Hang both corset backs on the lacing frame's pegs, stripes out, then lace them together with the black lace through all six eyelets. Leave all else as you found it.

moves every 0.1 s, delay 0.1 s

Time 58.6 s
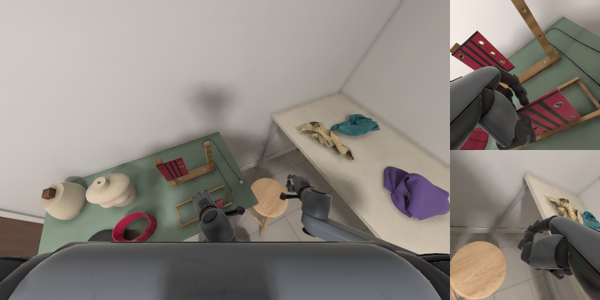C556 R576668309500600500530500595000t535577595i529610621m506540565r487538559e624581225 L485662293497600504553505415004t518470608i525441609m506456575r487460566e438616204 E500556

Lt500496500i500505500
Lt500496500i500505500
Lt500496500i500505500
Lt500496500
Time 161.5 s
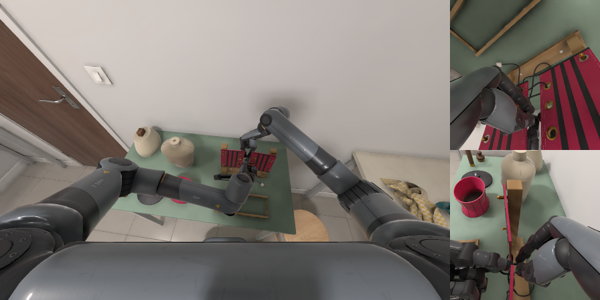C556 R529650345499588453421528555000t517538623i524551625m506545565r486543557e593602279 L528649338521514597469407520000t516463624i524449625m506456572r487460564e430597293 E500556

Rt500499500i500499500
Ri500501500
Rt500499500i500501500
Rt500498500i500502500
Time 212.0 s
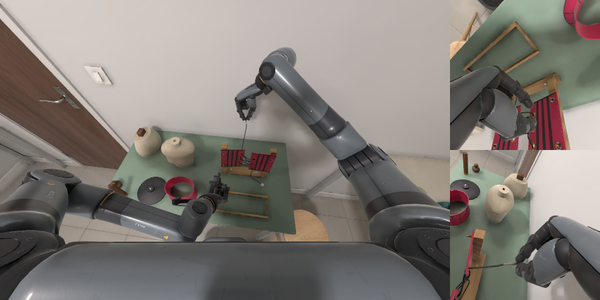C556 R524603364511598485414517548000t516537623i524552624m506545565r487542557e591583297 L497644315521513597469407520005t517469623i525439625m506456575r487459566e400589280 E500556

R501446493507500499500
R501453493506500499500
R501461495506500499500
R501469496506500499500
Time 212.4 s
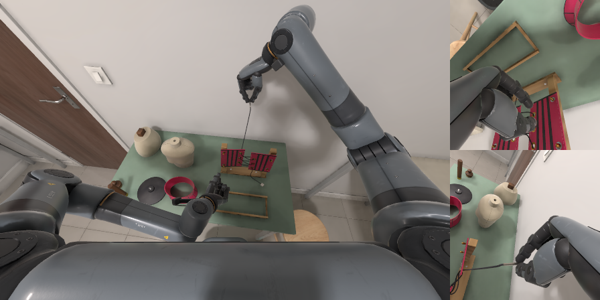C556 R524582362512599495414513549000t516537623i524552624m506545565r487542557e593576300 L497644315521513597469407519005t517469623i525439625m506456575r487459566e400589280 E500556

R501474496506500499500
R500478496506500499500
R500483497505500499500
R500501500499500500500
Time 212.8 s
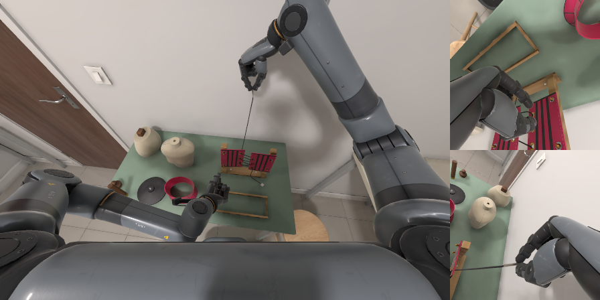C556 R524571361513599504414509550000t516537623i524552624m506545565r487542557e594573301 L497644315521513597469407519005t517469623i525439625m506456575r487459566e400589280 E500556

R499522503493500501500
R499541506487500502500
R499552508484500502500t503506499
R499556508485499502500
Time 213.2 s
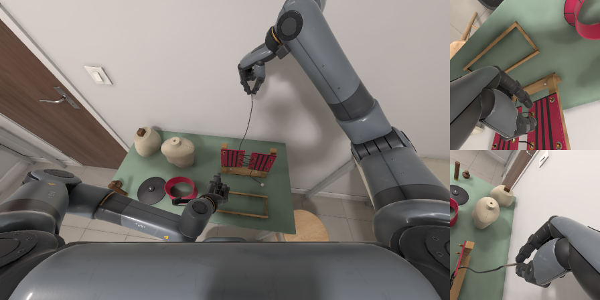C556 R524582362512599491414514549000t516537623i524551624m506545565r487542557e592577300 L497644315521513597469407519005t517469623i525439625m506456575r487459566e400589280 E500556

R498555507488498502500
R499555507493497501500
R499554507499496500500
R499554507503495500500
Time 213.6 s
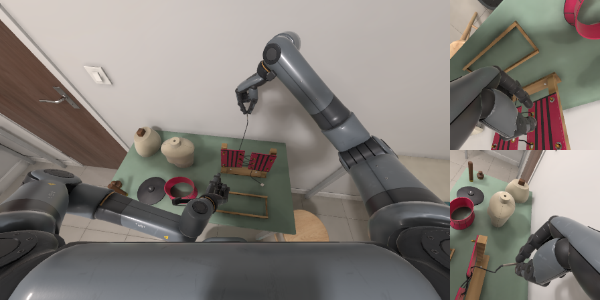C556 R524606365511597477412520543000t517537623i524552624m506545565r487542557e588584298 L497644315521513597469407519005t517469623i525439625m506456575r487459566e400589280 E500556

R499555508504494500500
R500554508504495500500
R499554508504495500500
R499555507
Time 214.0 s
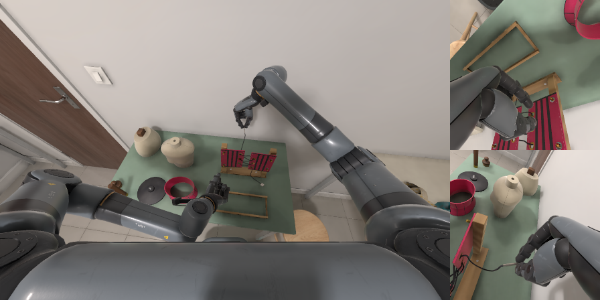C556 R524630368512598482409518537000t517537623i524552624m506545565r487542557e585591295 L497644315521513597469407519005t517469623i525439625m506456575r487459566e400589280 E500556

R499555507502498500500
R500554507
R500551506
R499541504
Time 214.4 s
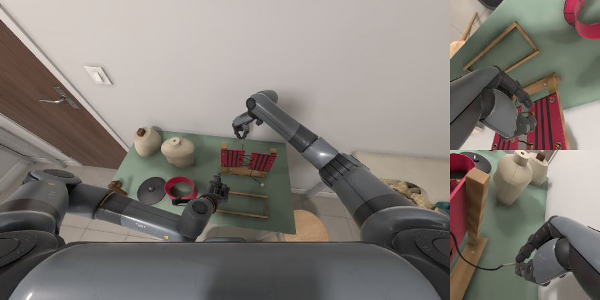C556 R523653371513598484408518535000t517537623i524552624m506545565r487542557e578595294 L497644315521513597469407519005t517469623i525439625m506456575r487459566e400589280 E500556

R499528503
R500515502
hold
hold
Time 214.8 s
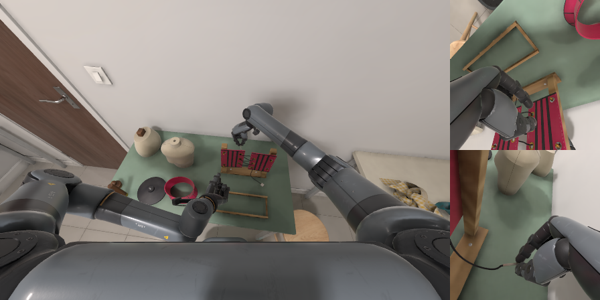C556 R524664373513598485408518535000t517537623i524552624m506545565r487542557e575597294 L497644315521513597469407519005t517469623i525439625m506456575r487459566e401589280 E500556

hold
hold
hold
hold
